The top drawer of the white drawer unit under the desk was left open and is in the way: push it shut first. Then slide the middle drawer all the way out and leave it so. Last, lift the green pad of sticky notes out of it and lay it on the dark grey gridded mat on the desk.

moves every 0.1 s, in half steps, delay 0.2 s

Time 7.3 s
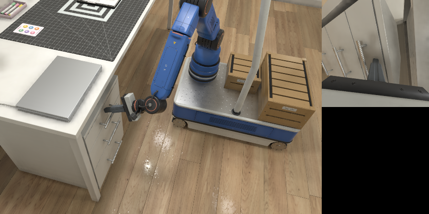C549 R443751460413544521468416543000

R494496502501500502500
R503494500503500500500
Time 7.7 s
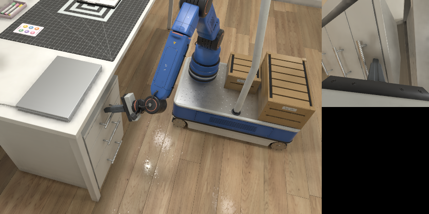C549 R443751460413544521468416543000

R567496485509494498534
R570510483513494497500
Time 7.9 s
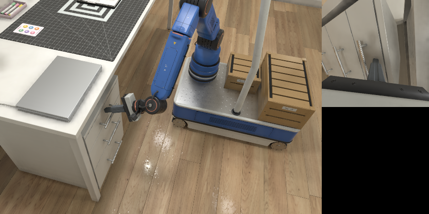C549 R444751459413544521468415542000

R562528485515494496500
R543554489515494496500
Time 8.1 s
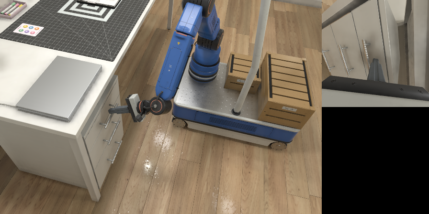C549 R451751458412544521466414538000

R523576494515492496500
R509596498518492496500
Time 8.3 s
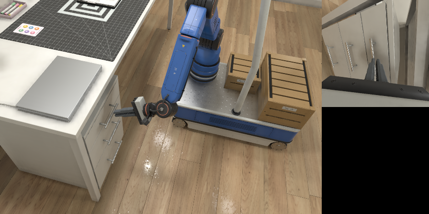C549 R457754456413544521464413533022

R500602500518492496500
R493602501515492496500
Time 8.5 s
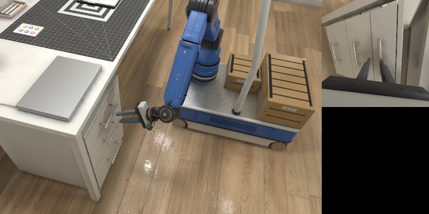C549 R460765455413544521461411525034

R487594503515492496500
R478576505510494497500
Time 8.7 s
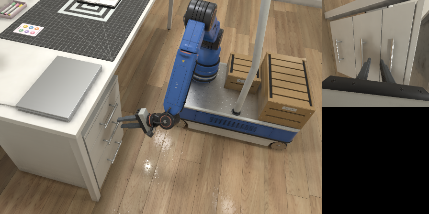C549 R460774455413543521460410519034

R471556508506496498500
R462538510
